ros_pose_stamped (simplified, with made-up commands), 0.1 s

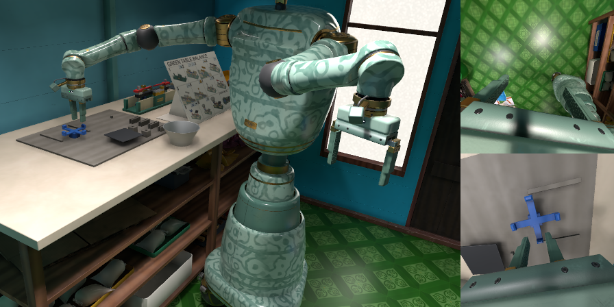R 531 -544 80, -1 -1 -100, 37 -93 1, 32. L 410 554 269, 0 0 -100, 0 -100 0, 110. Base. Camera 1126 918 603, -64 -66 -39, -74 67 7
right_pose: {position: {x: 0.5313, y: -0.5443, z: 0.0801}, orientation: {x: 0.982, y: 0.189, z: -0.008, w: 0.006}}
right_gripper: {position: 0.0318}
left_pose: {position: {x: 0.4104, y: 0.5543, z: 0.2693}, orientation: {x: -1.000, y: 0.000, z: 0.001, w: 0.000}}
left_gripper: {position: 0.1100}
base: {forward: 0.0000, left: 0.0000, turn_left: 0.000}

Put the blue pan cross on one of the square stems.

right_pose: {position: {x: 0.5309, y: -0.5447, z: 0.0765}, orientation: {x: 0.982, y: 0.189, z: -0.008, w: 0.006}}
left_pose: {position: {x: 0.4104, y: 0.5544, z: 0.2693}, orientation: {x: -1.000, y: 0.000, z: 0.000, w: 0.000}}
base: {forward: 0.0002, left: 0.0000, turn_left: 0.000}
